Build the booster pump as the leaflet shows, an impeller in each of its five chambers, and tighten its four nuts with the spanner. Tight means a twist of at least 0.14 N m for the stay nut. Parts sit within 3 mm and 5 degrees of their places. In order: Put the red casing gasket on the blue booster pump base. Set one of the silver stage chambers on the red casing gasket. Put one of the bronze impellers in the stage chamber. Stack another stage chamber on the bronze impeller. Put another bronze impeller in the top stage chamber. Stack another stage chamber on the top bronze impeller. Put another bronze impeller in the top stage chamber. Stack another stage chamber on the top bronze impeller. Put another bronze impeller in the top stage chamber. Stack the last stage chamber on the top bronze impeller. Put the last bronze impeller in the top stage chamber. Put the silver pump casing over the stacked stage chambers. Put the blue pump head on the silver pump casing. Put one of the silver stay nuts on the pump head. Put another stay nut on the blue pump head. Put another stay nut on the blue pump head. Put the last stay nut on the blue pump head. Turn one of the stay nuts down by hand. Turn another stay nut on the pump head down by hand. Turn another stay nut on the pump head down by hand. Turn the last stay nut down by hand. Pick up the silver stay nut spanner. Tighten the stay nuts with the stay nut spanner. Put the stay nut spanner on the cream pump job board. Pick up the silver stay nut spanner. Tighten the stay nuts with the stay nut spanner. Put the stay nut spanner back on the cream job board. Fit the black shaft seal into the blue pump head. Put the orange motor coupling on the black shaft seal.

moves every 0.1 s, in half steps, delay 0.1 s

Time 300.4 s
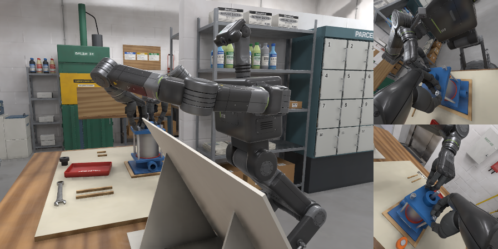C509 R471541513491599494417489446014t510532623i524559625m507564626r491540559l478540553e458515596 L457541485505599509449510414010t515465623i525439625m505441624r491460559l479460553e509511436

R501498502501474497500 L502500499500476500500
R501498504501430497500 L504498499500430500500m500501500e552502431
R500498506500398500500t501500500i500501500m500499500r500500502l500500501e527526611 L506498498500398500500
R501498504498390501500t501500501 L508498499501390502500
R499496503496392499500 L507498502501392502500e588486420
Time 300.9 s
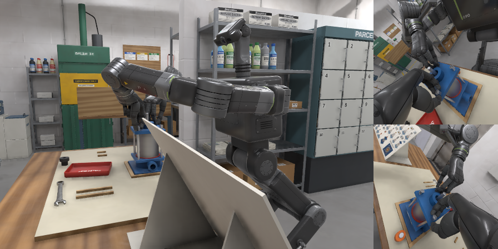C509 R471542514495600493450491414015t510531623i524560625m507563626r491540560l478540554e461518608 L457541485501600510493510401010t515465623i525438625m505441624r491460559l479460553e517511426

R496496501497398499500 L505496502503398501500e579462440
R496496501497406499500 L505496502503404501500
R497496499497410499500t504504500i500499501m500496500r499500506l501499505e492534471 L505496502503410501500t500504501i499502500m501501501r500500507l500501506e555436476
R498498501497414499500t504506500i500497501m500494500 L506496504501414502500i499504500m501502501
R498498501498418501500 L504496505501418502500m501503501e525424506
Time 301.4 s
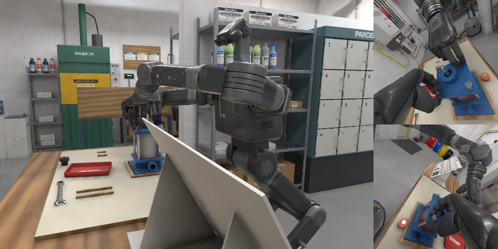C509 R470541514503599491528490405013t513533624i524560625m507561626r490539563l479539557e462525613 L458541485494600507567510427011t514467623i524439625m506442625r491461562l479461556e534502413

R500498500498422501500t502505500i500494500m500499499r500501501 L503496503501422502500i500499500m500504500e510444511
R500498500500444500500t501500500 L503496501503446501500m500505500
R502498499500476500500t500505498i499497498m499496498 L503498501t501498500i500501500m500501499
R503498501501520502500t500509497i499497498m499493498r500500497l500500498 L503498501500518500500t502493498i499504499m500502498r500499499l500500499
R503498501501554502500m499494498 L503498501498554501500t502488497i499506498m500503497r500500497l501500497
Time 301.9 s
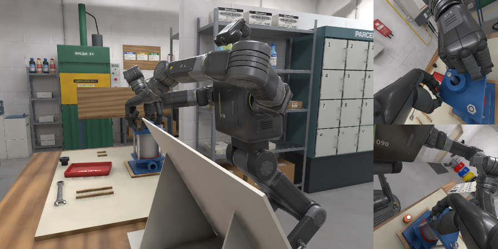C509 R470541514507599492566489426008t515535625i524557626m506559625r490540566l479539559e460528602 L458541485490599504592511462012t514469624i524440625m506444626r491460566l479461559e537491414

R503498503500574500500t500510497i499497499m500496499r500500497l501500497 L500498500500574500500i499505498m499505497e491558486
R504498501500582500500r500500497 L500498500500582500500t502492498i499506499r500500497l501499497
R504498501500586500500m500495498r500500497l501500498 L502498499500586500500i499507498r500500497l501499497
R504498501498590501500t501507498m500494497r500500497l500500498 L499498498500590500500t500495499m500503499
R504498501498594501500 L499498498500596500500r499500497l500500498
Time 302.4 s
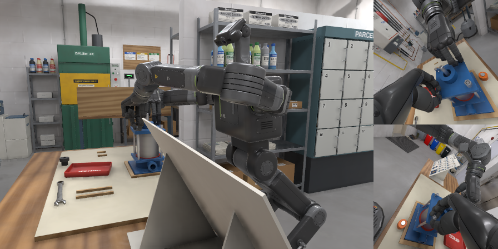C509 R470541514501600490508490401006t513537624i524556625m506559626r490540561l479539555e463525613 L458541485495600508552510415004t516464623i524442625m505447623r491460561l479460555e533503413

R506498500500598500500t502508498i499497499m500494498r500501497l500500498e491482480 L500498500500600500500t498497499m501501500r499500497l500500498e426530556
R504498499500604500500t503508498l500501498 L500498500500604500500t497498499i499505498l500500498
R503498497500612500500t505507498r500501498 L500498500500612500500m500499501r500499498l500499498
R501498497500610500500t507506499i499499500m499494498 L502498499500608500500i499505498e417496602
R506498498498576501500t503502499i499497499m500500499r500500501l500499500 L504498499500574500500t501500500i499503499m500498501r500500501l500500501
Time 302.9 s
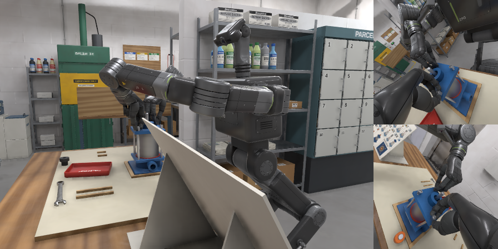C509 R470541514493600493431490429005t508537624i524558626m507556625r490541558l479540553e460518607 L457541485503599510468511406003t514463623i524440625m506450623r490460558l479460552e515511427

Rt502499500i500498499m500505501l500499501 Lt502501500i500501500
R508496497500504500500t503498501i500498499m501506502 Lt502501500i500499500m500498500
R508498497502496499500t503497501i500499499m500505501 L505498496498498501500t501502501i500499500m500498500
R506498498t504497501i499500499m500504501 Lt500502500
Rt504496500i499501499m500504500 Lt500501500i500499500m500498500
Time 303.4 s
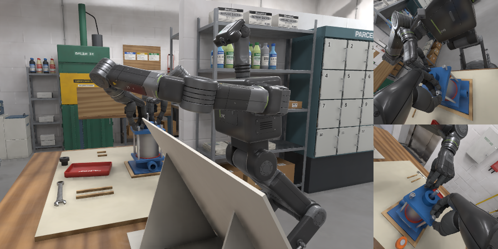C509 R470541514491599494417489446010t506535624i525559626m507561626r490541559l478539553e458515597 L457541485505599510448511415008t516465623i525438626m506447624r490460559l478460553e509510436

Rt504496500i499501499
Rt501498500 Lt500499500
Rt500499500 Li500501499m501500499
Rt499500500 Li500501500
L504492499t500502500i500498500m501498499
L504480499t500502500i500498500
L506464498498486501500m500498500
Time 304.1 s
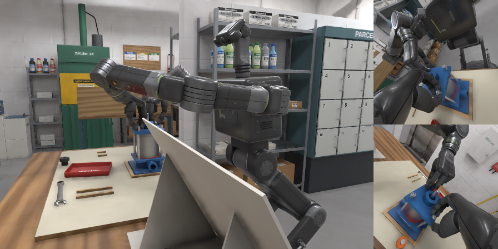C509 R471541514491599494417490446016t510532624i524561625m507564626r490541559l478539553e458515597 L457541485505599510449511415009t516465623i525438625m506444623r490460559l478460553e509510436

L506452500498462501500
L511448500500438500500t500501500m500495501r500500502l500500502
L517448505500418500500t500502501i499500500m500494502r500501503l500500503e567474425
L524454508500408500500t500503501r500500502l500500503e582468420
L534462511501402502500r500500502l500500503e595464420
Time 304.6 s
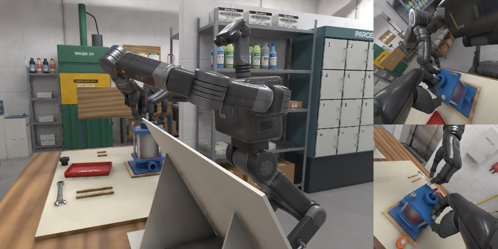C509 R471541513491599494417490445016t510532624i524561625m507564626r490541559l478539553e458515597 L458531485502600510482510402015t515468623i524436625m506439624r490460561l478460555e517505427

R503492501t502498501i500502501m500501500r500500502l500500502 L539476514503402501500r500500502e594462430
R503480501t504498501i500503501l501499503 L541490515503402501500m500499500e593456446
R500464500500490500500m500500499l501500505 L540496518503408501500r500500502l500500501e582440467
R500460500500470500500t503499500r500500502 L540506518503414501500r500500502e567432487
R496456501500452500500 L536508517500418500500l501500501
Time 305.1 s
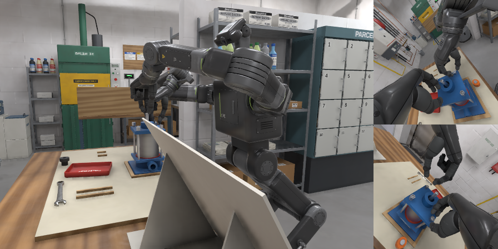C509 R471538513492599494418490444019t513530625i524563625m507565626r490541561l479539556e458513597 L466526488494600508558510419019t515470624i524436625m506436625r490461563l478460558e538494413

R490456501500436500500t501500500r500500502l500500502 L534514518500418500500r500499502l501501501
R485456499498426501500t501500500r500500502l500500501 L532518518500418500500
R478462497498416501500 L531522516502422499500
R472470493500410500500r500500502 L531524515501426502500
R464480489499404498500 L525524510501438502500e474454545
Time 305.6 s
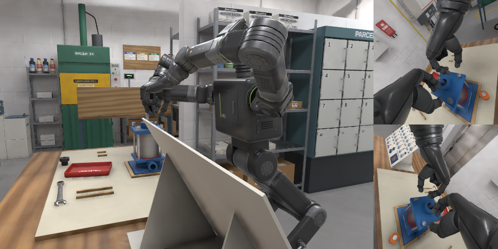C509 R468528513495600491458490410020t515529624i524564626m507564625r490541564l479539559e460516608 L474530491490599502596510473019t515470624i524436625m506436625r490460566l479461559e545478416

R461492486497404499500r500500502 L520520508500456500500
R459502487498404501500 L512512504502474499500
R461508486498404501500
R463516486499404503500
R465522485499404503500
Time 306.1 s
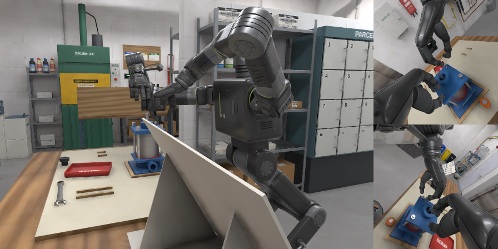C509 R459527510504599491535490407020t515529624i524564626m507564625r490541566l479539560e459522599 L478535493489599500599511507019t515470624i524436625m506436625r490460566l479461559e540472424

R468526488499408503500
R473528489500420500500e500470411
R478526491500438500500e503458435
R483518495501456502500e504458456
R491510499501476502500e504478475
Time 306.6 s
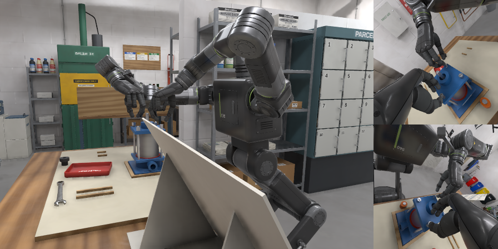C509 R451533506510599495587488452020t515529624i524564626m507564625r490541566l479539560e458519578 L478535493489599500599511507019t515470624i524436625m506436625r490460566l479461559e540471424

R496504501501490502500e502490489
hold
hold
R503498501
R502500499 L503500501
R501506497 L503508501
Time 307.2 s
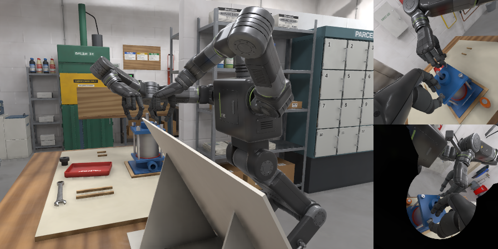C509 R450535506510599496592489463020t515529624i524564626m507564625r490541566l479539560e458516574 L478535493489599500599511507019t515470624i524436625m506436625r490460566l479461559e540471424

R499512498500498500500e500496500 L503514501497498499500
R500518500e499496504 L503520501
R501518502e498496507 L501518502500498500500
R503516501 L501516502
R503510501 L503512501
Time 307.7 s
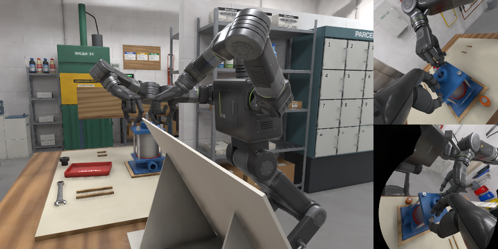C509 R450539506510599497592489463020t515529624i524564626m507564625r490541566l479539560e458516575 L478538493490599499599510508019t515470624i524436625m506436625r490460566l479461559e538472424

R503504501
hold
hold
Rt500501500i500498500m500499500
R503498501500498500500t500505500i500494500m500495500 L501498502500498500500t500496500i500504500m500504500
hold
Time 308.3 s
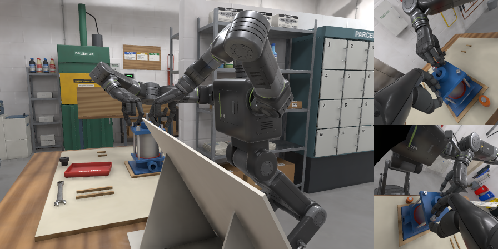C509 R450540506510599496592489463018t515530624i524563626m507564625r490541566l479539560e458516576 L478540493490599499599510508019t515470624i524436625m506436625r490460566l479461559e537473424

R503498501500500500500t500505500i500494500m500495500 L501498502500502500500i500504500m500504500
R501498502498504501500t500505500i500494500m500495500 Lt500496500i500504500m500504500
R501498502498510501500t500503500i500499500m500495500 L502498499500510500500i500504500m500504500
R503498501501538502500t500502499i499497499m500499500 L502498499500538500500t500499500i500504500m500504500
R503500503502570499500t501506498i499495498m499498498r500500499 L502500499500570500500i500501500m499500500e548532449
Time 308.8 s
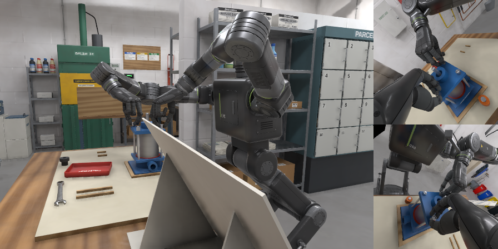C509 R450540506510599495591489460008t515535625i525558626m507558626r490541566l479539560e458517576 L478540493490599500599510503009t515465624i524442626m506442625r490460566l479461559e538474423

R503500503500586500500t501510497i498493498m499497498r500500497l500500497 L503500497500586500500t500495499i499502499m500501499r500500499
R504498505498586501500t502511497m499495498l501500497 L503498497500586500500t500491497i499504498m500502498r500500497l500500498
R505498502498582501500t503511497i498494498m500495498r499500497e508500588 L502498499501580502500t501489497i499506498m500505498
R505498502497578499500t503511496r499500497l501501497 L500496500501578502500i499506498r500500497l501500497e501570468
R504498501497578499500m500495497e515474571 L500496500501580502500r500500497e480600473
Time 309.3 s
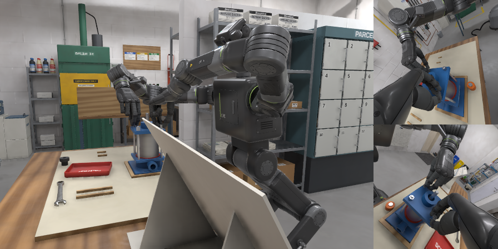C509 R450540506504600491545490411006t514536624i524556626m506558625r490541563l479539557e458519597 L478540492492600506580510441005t515463624i524443625m506443625r490460564l479461557e547484412

R504498501500580500500r500500497 L499496498501582502500t500495498i499503499m500503499r500500497l501499498e464614481
R504496501500584500500r500501497l500500498 L499498498503586501500t500494498r500500497l500500498e448616497
R504498501500588500500 L500498500500588500500t500493497i499504498m500504498r500500497l500500498e434604517
R504498501498590501500r500501497l500500498e506470511 L500498500500590500500t500492497i499505498l500500498
R504498501500594500500e495500479 L500498500500596500500r500499497l500499498
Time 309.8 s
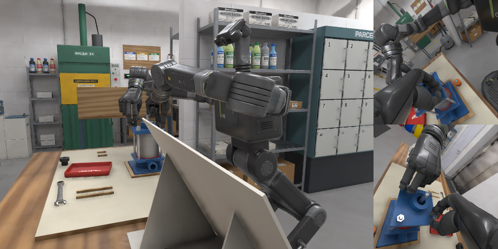C509 R450541506498600491478490403006t514536624i524555626m506558625r490541559l479540553e461511610 L478540492498599510523510403005t516463624i524443625m506443625r490460559l479461554e537509410

R504498499500606500500e482530443 L500496500500606500500t500491498m500505498l500499498
R503498497500612500500t502508498i499495498m500495498r500501499l500501499 L500496500500612500500t500493498i499504499m500504498
R503496497498582501500t501503499i500498499m500498499l500501500 L501496502500580500500t500497499i500501499m500502499r500500501l500500501
R502496499t500499500i500501500m500501500r500500501l500500501 Lt500501500i500499500m500499500
Rt500499500i500502500l500499501 Li500498500r500501501
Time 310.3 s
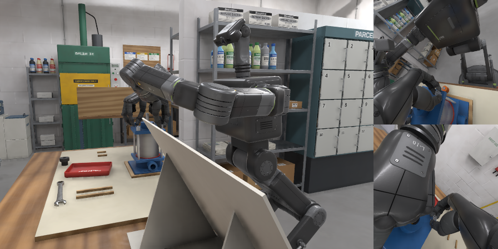C509 R450540506492599494417489445006t514535624i524555625m506558625r490542557l478541552e459512599 L477540492506599510449511414006t515463624i524443625m506443625r491459558l479460552e518515424

R503498501503494501500t500499500i500503500m500502500 L504498499498492501500t500502500i500498500m500498500l500501500
R501498502502458499500t500498500i500503500m500503500 L504498499498458501500i500498500m500498500
R501500502502416499500i500503500 L506500498498416501500i500498500
R499498504500396500500e515526567 L506498500500396500500e587490427
R499496503498394501500i500503500m500499500r500499502l501500502 L506498500501394502500
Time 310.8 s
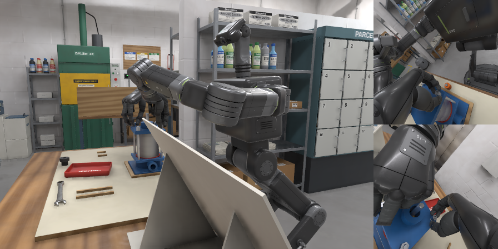C509 R451541506494600493440491420013t514533624i524559625m506562625r490542558l478540553e459514603 L478540492502600509481510402011t515466624i524440625m506440625r491460558l478461553e523515419

R497494503496398499500t501500500m500499500r500498503l500500503 L504496501501398502500m500499500r500500501l501500501e580464450
R496496501497404499500t501499500r500498504l500500503 L504498501503402501500e570450464
R496498501497408499500m500501500r500498503l500500503e490542461 L503498503503406501500
R500498500497410499500r500500502l500500503 L505498502501410502500r500500501
R500498500497410499500r500500502 L503496503501412502500t500502500i500499500r500500502l500500503
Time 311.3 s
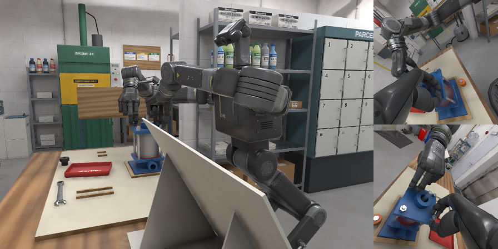C509 R450540506502600490517490402015t515532624i524562625m506562625r490539562l478540557e460520606 L478541492495600508559509420012t515466624i524439625m506439625r491460559l479461554e541505408

R498496501498412501500r500500502 L504496505501412502500m500499500e489474510
R497500499501408502500t500504500i500495500m500496500r500501503l501499502 L504498505500408500500t500497500i499503500m500504500r499500506l500500505
R497498499501396502500m500495500 L502498506500396500500m500505500
R499496498500396500500i500495500e504464380 L499494504501396502500i500504501e411494559
R502496499500434500500t500504500i500499499m500495500 L501496504501432502500t500501500i500499500m500501499
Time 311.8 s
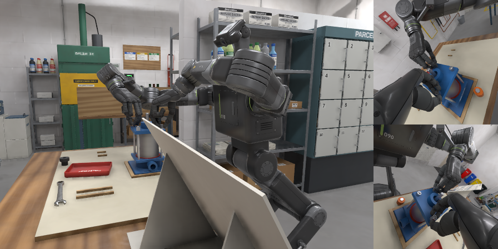C509 R450540506509599494583489445009t515535624i524559626m506559625r490540566l479539560e457523585 L478540492491600501599509486009t515465624i524441625m506442626r490460565l479461559e537496412

R503498501501484502500t500501501m500501500e501476485 L501498504501482502500t500497499i500501499m500501499r500499500
R503500503501542502500t500503499i499497499m500498499l500500499 L503500501497540499500t501492497i499503498m500503498r500499498l500500498
R504498505503582501500t501507497i499494499m500497498r500500497l500500497 L504498499497582499500t501492498r500500497l501500497
R504498505500600500500t501509497m500495498l501500497 L501498497500600500500r500500497
R503498503500602500500t502509497r500500497 L501498497503600501500t500493498i499503499m500503499r500500497l501499497
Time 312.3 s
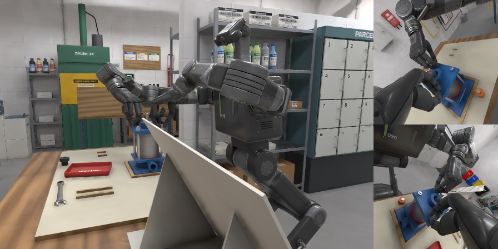C509 R450540506507600493568490427006t514536624i524556625m506557625r490540564l479539557e458521590 L478540492491600503593509464006t516463624i524441625m506443625r490460563l479461557e538504410

R505498502498598501500t502510497m499495498r500500497l501501497 L500498500503596501500t500493498i499504499m500504499r500500497
R505498502498596501500i498495498 L500498500500594500500t500492497m500504498l500500498e504526494
R505498502498592501500t502510497i498494498m500495498r500500497 L500498500500594500500i499505499m500505498r500500497l500500498
R504498501498594501500r500500497l500500498 L500498500500596500500l500500498
R506498500498596501500 L500498500503598501500r500499497l500499498e445532530
